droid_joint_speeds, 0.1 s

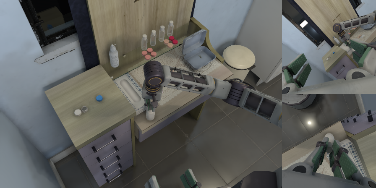R joints 37 44 -18 94 52 -116 107, 583 -409 119, 0 0 -100, 100 0 0, 15. L joints 19 7 -19 137 48 -68 144, 483 -36 375, 51 -86 -9, -80 -43 -42, 112. Torso joints 250. Camera 528 164 1089, 10 -54 -84, -98 -19 1

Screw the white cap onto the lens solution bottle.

[0.00, -0.01, -0.02, 0.04, -0.08, -0.02, 1.57, 0.95, 0.01, 0.00, 0.00, 0.00, 0.00, -0.01, 0.01, 0.00, -0.003]
